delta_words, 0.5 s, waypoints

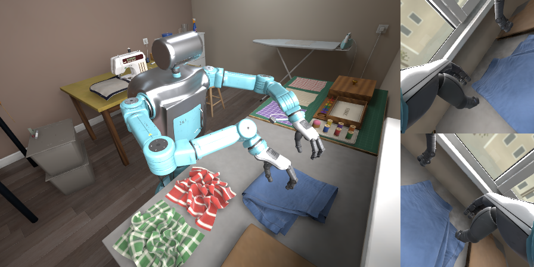R 239 539 442, 15 98 -16, 78 -22 -59, 47, tips 15 16 124, 21 78 125, 4 78 125. L 394 539 580, 15 98 -16, -46 21 86, 46, tips 15 -17 124, 22 -77 126, 4 -77 126. Base. Camera 1461, -4 58 81, 100 7 0

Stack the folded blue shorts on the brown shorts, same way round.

R left 81 down 2 away 61 tipaway 4 tipleft 3 open 11t500494500i500506500m500506500 L left 70 down 1 away 66 tipaway 4 tipleft 5 open 10t500507500i499494500m500494500
